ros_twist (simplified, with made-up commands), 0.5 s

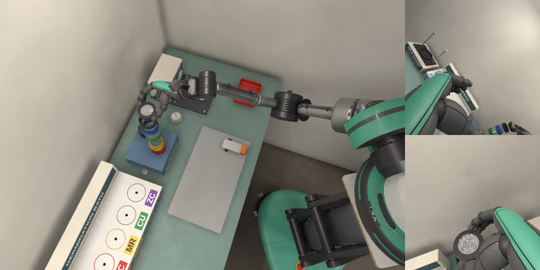R 653 -433 370, 65 33 -68, 43 -90 -1, 51, tips 15 12 124, 24 78 126, 6 78 125, -10 42 56, -22 42 50. L 461 121 453, 28 -96 -2, -95 -28 13, 96, tips 15 12 123, 21 -106 124, 4 -106 125, -13 -107 122, -28 -104 102. Camera 568 38 1199, -7 -39 -92, -98 19 0

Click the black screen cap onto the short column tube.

right_twist: {linear: {x: 0.004, y: -0.013, z: -0.001}, angular: {x: 0.00, y: 0.00, z: 0.00}}
right_gripper: {position: 0.036}
right_thumb: {thumb_x: 0.000, thumb_y: 0.000, thumb_z: 0.000}
right_index: {index_x: 0.000, index_y: 0.000, index_z: 0.000}
right_middle: {middle_x: 0.000, middle_y: 0.000, middle_z: 0.000}
right_ring: {ring_x: 0.000, ring_y: 0.000, ring_z: 0.000}
right_little: {little_x: 0.000, little_y: 0.000, little_z: 0.000}
left_twist: {linear: {x: 0.000, y: 0.000, z: 0.000}, angular: {x: 0.00, y: 0.00, z: 0.00}}
left_gripper: {position: 0.096}
left_thumb: {thumb_x: 0.000, thumb_y: 0.000, thumb_z: 0.000}
left_index: {index_x: 0.000, index_y: 0.000, index_z: 0.000}
left_middle: {middle_x: 0.000, middle_y: 0.000, middle_z: 0.000}
left_ring: {ring_x: 0.000, ring_y: 0.000, ring_z: 0.000}
left_little: {little_x: 0.000, little_y: 0.000, little_z: 0.000}
